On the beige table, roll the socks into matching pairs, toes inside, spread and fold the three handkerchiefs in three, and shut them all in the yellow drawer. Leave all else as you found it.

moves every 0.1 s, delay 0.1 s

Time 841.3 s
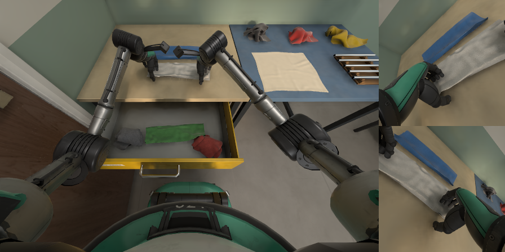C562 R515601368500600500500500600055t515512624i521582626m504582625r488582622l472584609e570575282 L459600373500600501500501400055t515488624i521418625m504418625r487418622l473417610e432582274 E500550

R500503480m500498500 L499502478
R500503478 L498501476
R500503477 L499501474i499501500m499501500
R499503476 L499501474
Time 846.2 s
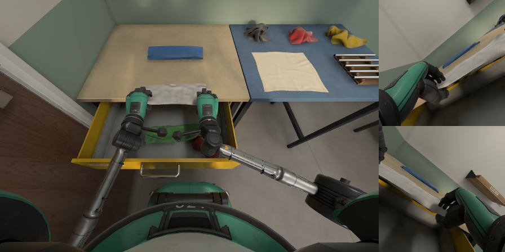C562 R514606335500571570499430571021t516532623i521568626m504569625r487565622l473564609e592589247 L458604337500572570500570428026t515473624i521432626m504431626r487433621l473431609e429596206 E500550

Rt500502500i500495499r500496499 L500501498501500500500t500499500i500503499m500502499r500503500l500504500
R500501500m500497499 L500500500t500496499i500505499m500503499r500504500l500504500
R500500501l500499500 L500500501t500500501i500503500r500501500l500501500
R500499501t500501500r500497500 L500498502t500498500i500505500m500505500
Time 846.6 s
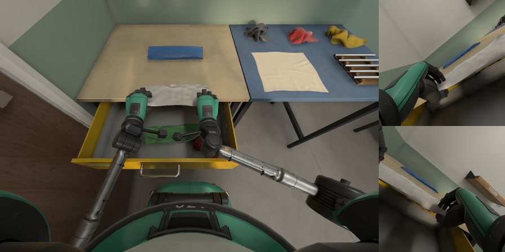C562 R514605335500570571499429570017t516534623i521566625m504567625r487563622l473563609e592589246 L458604336500570571500571430020t515469624i521434625m504433625r487437622l473437609e431596205 E500550

R500499502i500496499 L500497502t500497501i500505500m500505500r500503500l500501500
R501498502l500499500 L500497502i500506500m500505500
R501497502t500501500 L500497502t500496500i500506500m500505500r500504500l500504500
R500496502m500499500r500499500 L500496502t500496500m500505500
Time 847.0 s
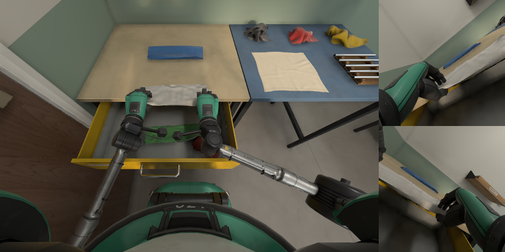C562 R514605335500571571499429571014t516534623i521562624m504565624r487560622l473562609e592589246 L458603337500571571500571429013t515467625i521439626m504438626r487440622l473438609e430596206 E500550

R500496501l500499500 L500496501t500496500i500505500m500506500r500503500l500503500
R500496500t500501499i500499500 L500496500t500496499i500504499m500501499r500506500l500505500
R500497500m500499500r500499500 Lt500493498i500505498m500501499r500507500l500506500
R500498500 L500498500t500493498i500505498m500501499r500506500l500506500
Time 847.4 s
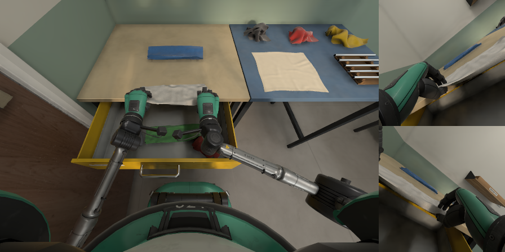C562 R514603335500571571499429571012t516536623i521561624m504565624r487560622l473561609e592589246 L458601337500571571500571429003t515462624i521445626m504443625r487445622l473443609e429596206 E500550

L500498500
R500499500 Lt500496499
Rt499496502i500501501m500500501r500497500l500497500
Rt499499502i500499501m500497501r500494500l500494500
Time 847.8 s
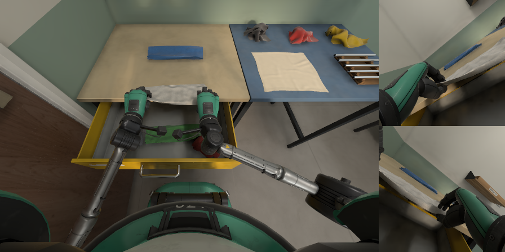C562 R514603336500571571499429571011t516536623i521561624m504564624r487559622l473561609e592589247 L458601337500571571500571429001t515460624i521445625m504443625r487450622l473448609e429596207 E500550

Ri500498501m500496501
Rt500504500i500496500m500495500r500494500l500494500
Rt500505500i500495500m500495500r500494500l500494500
Rt500505500i500495500m500494500r500494500l500494500
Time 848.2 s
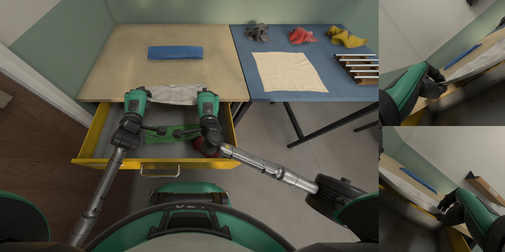C562 R514603336500571571499429571008t515536624i521558625m504559625r487552622l472554610e592589247 L458601337500571571500571429001t515460624i521445625m504443625r487450622l473448609e429596207 E500550

Rt500505500i500495500m500495500
Rt500505500i500494500m500494500
Rt500507499i500493499m500494499
Rt500508499i500492498m500494499
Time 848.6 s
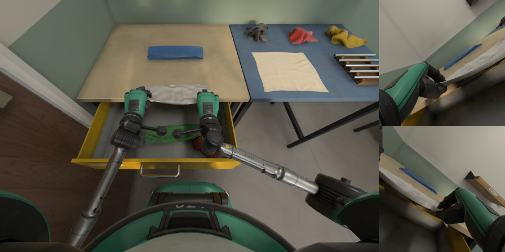C562 R514603336500570571499429570001t515538625i521555627m504554626r487547622l472549610e592589247 L458601337500571571500571429001t515460624i521445625m504443625r487450622l473448609e429596207 E500550

Rt500506498i499495498m500498499
Rt500510496i499492497m501497498
Rt500511496m501496498
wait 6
R500500500499500500500 L500499500499500500500
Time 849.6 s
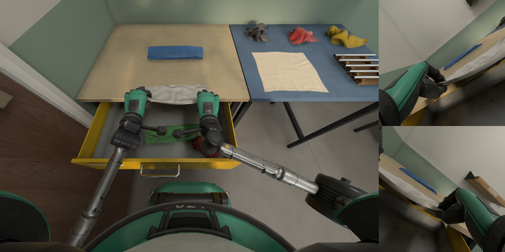C562 R514603336500570571500429570000t515538625i522553626m504552626r487547622l472549610e592589247 L458601337500571571500571429001t515460624i521445625m504443625r487450622l473448609e429596207 E500550

R500499500498500500500 L500498500
R500497500498500500500 L500496500498500500500
R500494499498500500500 L499494500
R500492499498500500500 L499491500498500500500e488498507
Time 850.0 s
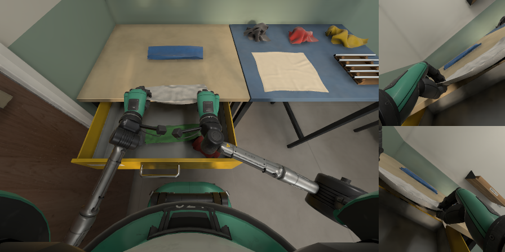C562 R514602335500572570500430572000t515538625i522553626m504552626r487547622l472549610e592589247 L458600337500572569500569428001t515460624i521446625m504443625r487450622l473448609e427596207 E500550

R500490499498500500500 L499490499498500500500
R500489499498500500500 L499488499
R500489499 L499488499498500500500
R500492500499500500500 L500492500
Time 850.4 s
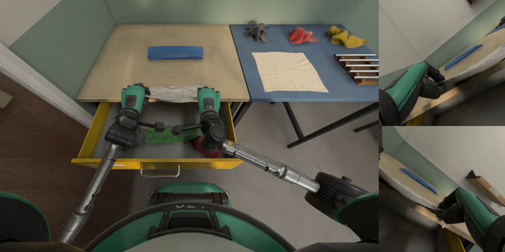C562 R514598335500574567500433574000t515538625i522553626m504552626r487547622l472549610e592589248 L458596337500574568500568426001t515460624i521446625m504443625r487450622l473448609e423595210 E500550

hold
hold
hold
hold
R497499491498500500500e500500501 L496500491498500500500
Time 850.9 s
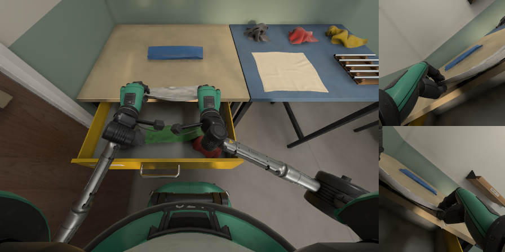C562 R514597335500574567500433574000t515538625i522553626m504552626r487547622l472549610e592589248 L458595337500574567500567426001t515460624i521446625m504443625r487450622l473448609e422595211 E500550

R494498483495500500500 L493499483495500500500
R493498479493500500500 L491499480494500500500
R493499482493500500500 L492498482493500500500
R495499486494500500500 L494499487493500500500
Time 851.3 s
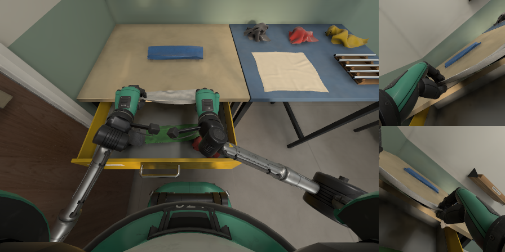C562 R512596328499579562500438579000t515538625i522553626m504552626r487547622l472549610e591589248 L456595330500578562500562422001t515460624i521446625m504443625r487450622l473448609e418593208 E500550

R497500490494500500500 L496499491493500500500
R499503493494500499500 L498503494495500500500
R500506496495500500500 L500506496496500500500
R500511498496500500500 L500512497496500500500
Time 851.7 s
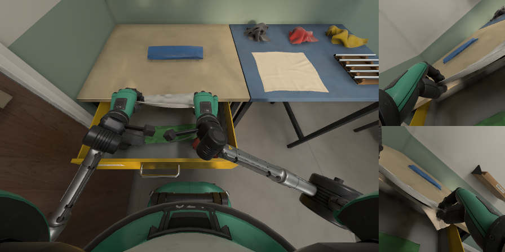C562 R510597324500584555499445584000t515538625i522553626m504552626r487547622l472549610e589590247 L454595326500583555500555417001t515460624i521446625m504443625r487450622l473448609e414591207 E500550

R500516499497500500500 L500516498497500500500
R500518499497500500500 L500519498497500500500
R500518499497500500500e501500499 L500519499497500500500
R500518501499500500500e502499499 L500517501499500500500
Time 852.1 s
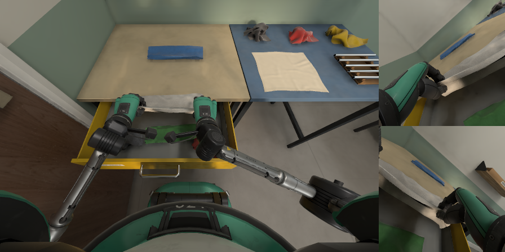C562 R510604324500586551500449586000t515538625i522553626m504552626r487547622l472549610e589591246 L454602325500586551500551414001t515460624i521446625m504443625r487450622l473448609e415590206 E500550

R500518504502500500500e501500498 L500517504502500500500
R500517508503500500500e500500498 L501517508503500500500
R500517511503500500500e499501500 L501517511503500500500
R500517515503500500500e497500503 L500517514503500500500
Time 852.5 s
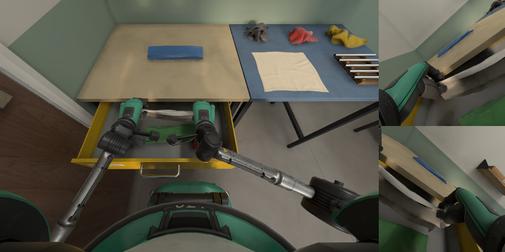C562 R510611326500585553500447585000t515538625i522553626m504552626r487547622l472549610e589591245 L454609328500585553500553415001t515460624i521446625m504443625r487450622l473448609e417591205 E500550

R500517515503500500500 L500517515503500500500
R500510510 L501511510
hold
R500499500501500500500
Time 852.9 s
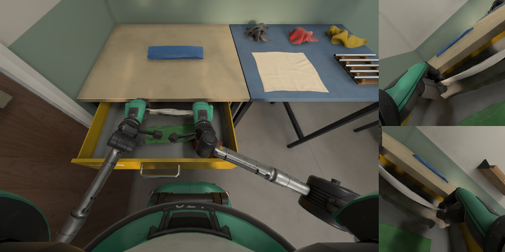C562 R510617331500583555499445583000t515538625i522553626m504552626r487547622l472549610e588591246 L454614333500583556500556417000t515460624i521446625m504445624r487450622l473448609e421594207 E500550

L500500501500500500500
hold
hold
hold
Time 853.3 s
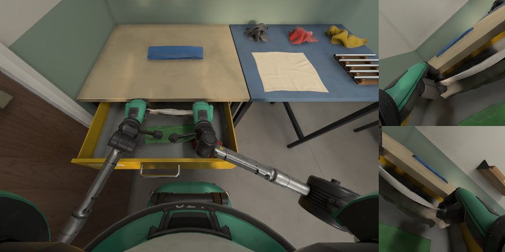C562 R510616331500583556499444583000t515538625i522553626m504552626r487547622l472549610e588591246 L454615333500583556500556417000t515460624i521446625m504445624r487450622l473448609e422594207 E500550

L500500500
hold
hold
hold
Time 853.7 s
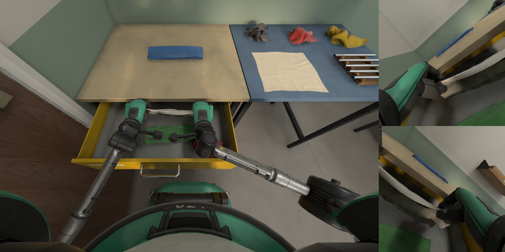C562 R510616331500583556499444583000t515538625i522553626m504552626r487547622l472549610e588591246 L454615333500583556500556417000t515460624i521446625m504445624r487450622l473448609e422594207 E500550

R500504503 L500504503
R500508504499500500500 L500508504499500500500
R500510505 L500511505
R500510504 L500511505
R500509503499500500500 L499512505497500500500e495501507
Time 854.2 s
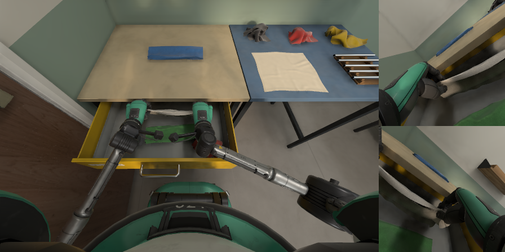C562 R510619332500583556499444583000t515538625i522553626m504552626r487547622l472549610e588592247 L454616334500582557500557418000t515460624i521445625m504446624r487450622l473448609e423594207 E500550

R500509501 L499512505
R500507500498500500500 L499510503496501500500
R500506498497500500500 L499510501494501500500
R500506496496500500500 L499509499493500500500
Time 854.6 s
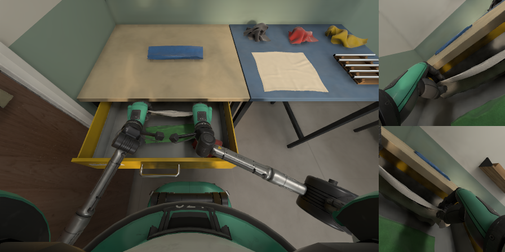C562 R510622332500584555499445584000t515538625i522553626m504552626r487547622l472549610e587592246 L454619334500583556500556417000t515460624i521445625m504446624r487450622l473448609e423594207 E500550

R500506494496500500500 L500508497494500500500
R500505493495500500500 L500505495494500500500
R500504492494500500500 L500504492494500500500m500501500
R500503492494500500500 L500503492494500500500
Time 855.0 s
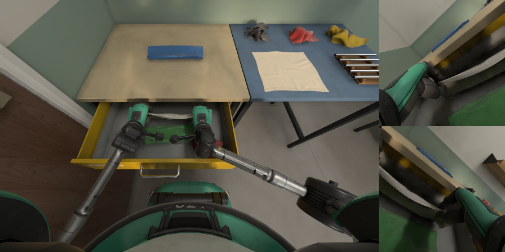C562 R510625329500587549500451587000t515538625i522553626m504552626r487547622l472549610e587592245 L454623331499587550500550413000t515460624i521446625m504444625r487450622l473448609e420594208 E500550

R500504492494500500500 L500504491494501500500
R500504492494500500500 L500504491494500500500
R500503492495500500500 L500504491494500500500
R500502494497500500500e502498502
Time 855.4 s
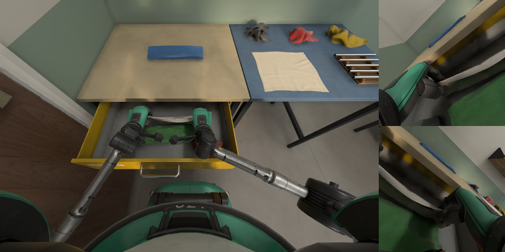C562 R510626326500591542500458591000t515538625i522553626m504552626r487547622l472549610e587592244 L454624328500591542500542409000t515460624i521446625m504444625r487450622l473448609e418593208 E500550

Re502498502 L500501498
hold
hold
hold
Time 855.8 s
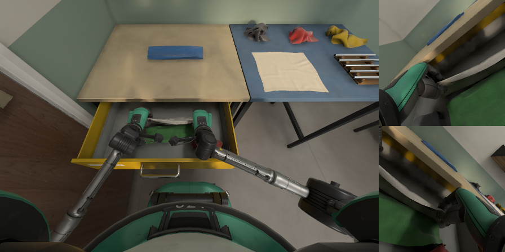C562 R510627324500592539500461592000t515538625i522553626m504552626r487547622l472549610e588592244 L454625326500592539500539408000t515460624i521446625m504444625r487450622l473448609e417592208 E500550

hold
R500502498498500500500 L500501498497500500500
R500504496495500500500 L500504496495500500500
R500505495494500500500 L500505495494500500500
R500505495494500500500 L500506495494500500500
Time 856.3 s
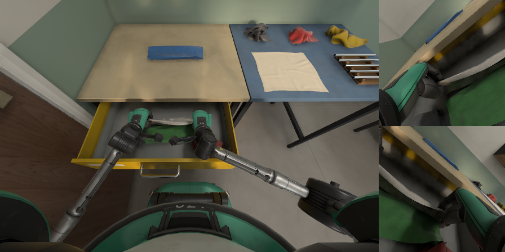C562 R510628323500594535500465594000t515538625i522553626m504552626r487547622l472549610e588592244 L454627325500594535500535406000t515460624i521446625m504444625r487450622l473448609e416592209 E500550

R500506495494500500500 L500505495494500500500
R500506495494500500500 L500505495495500500500
R500506495495500499500 L500505495495500500500
R500505495496500499500 L500506495496500500500
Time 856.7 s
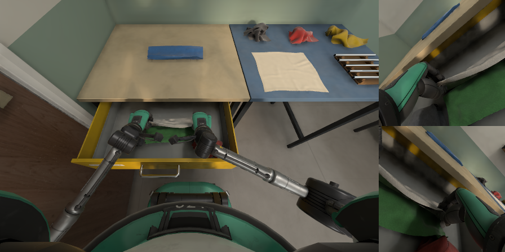C562 R510631321500596528500472596000t515538625i522553626m504552626r487547622l472549610e587592244 L454629323500596528500528404000t515460624i521446625m504444625r487450622l473448609e415592210 E500550

R500506495496500500500 L500506495496500500500
R500505495496500500500 L500506495496500500500
R500503497498500500500
R500501499 L500501499
